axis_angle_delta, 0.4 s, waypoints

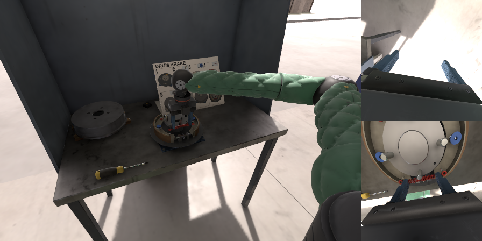R 682 -348 925, 0 1 -100, -11 -99 -1, 69. L 541 537 1097, 0 0 -100, 0 100 0, 110. Base. Head -29 36. Camera 136 -41 1401, 71 -39 -59, -48 -88 0

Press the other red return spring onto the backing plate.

right position: 0.0 0.0 -1.3; rotation: -0.16 -0.99 -0.06 0.1; gripper: 5.9
left position: 0.0 0.0 0.0; rotation: 0.63 -0.77 -0.09 0.1
base: 0.0 0.0 0.0
head: 0.1 0.0
